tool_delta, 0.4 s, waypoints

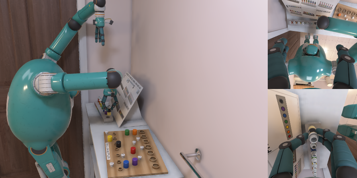R -147 622 1461, -6 100 -2, -94 -7 -33, 16, tips 0 -17 145, 12 17 147, -12 16 146. L -203 195 1502, 0 100 0, 33 0 -94, 126, tips 0 75 145, 12 -74 147, -12 -74 147. Base. Camera 723, 1 32 95, 100 -3 0

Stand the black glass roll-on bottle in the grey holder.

R483501515500499500485t500515494i500488496m500488496 L500501500 B500500500
